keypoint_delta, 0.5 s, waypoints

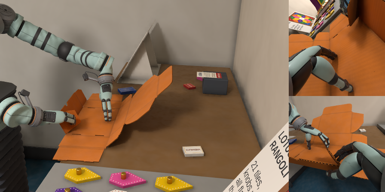R -268 513 1009, 15 62 77, 99 -7 -14, 36, tips 13 16 105, 18 67 105, 4 62 105. L -141 542 1132, 0 100 -2, -25 2 97, 80, tips 12 7 104, 18 -86 105, 4 -87 105. Base. Camera 556, 1 38 92, 100 -2 0

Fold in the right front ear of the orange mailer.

R505500471504499500495500501t500501500i500494500m500500500 L502506500498497500497501509t501500500i500501500m497506502 B500500500
